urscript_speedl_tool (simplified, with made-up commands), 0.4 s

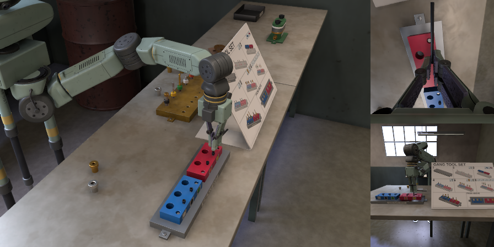R 79 671 885, 1 100 -1, 84 -2 -55, 4. Base. Camera 767, -1 56 83, 100 1 0

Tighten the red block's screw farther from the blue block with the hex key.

speedl(in_tool([0.006, 0.007, 0.000, 0.00, 0.00, 0.00]), a=5)
rq_move(255)
set_base([0.000, 0.000, 0.000])
